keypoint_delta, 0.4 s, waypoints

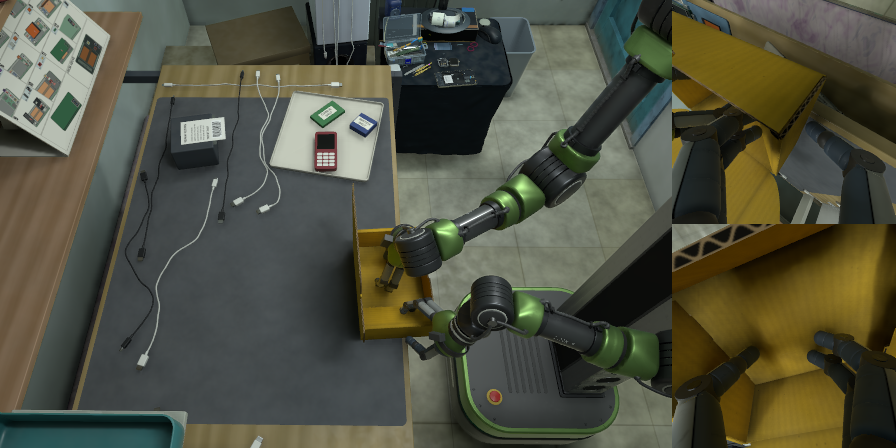R 105 1070 509, -25 97 1, -18 -4 -98, 55, tips 0 -36 144, 12 40 145, -12 33 146. L 150 1047 364, -54 74 41, 4 50 -86, 48, tips 0 33 146, 12 -33 147, -12 -32 147. Base. Camera 1890, -1 86 51, 100 1 0

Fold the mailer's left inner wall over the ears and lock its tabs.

R494465517496505467524494474t500499503i500495502m500503501 L491497524510506461509541454t500491500i500501500m500504500 B500500500
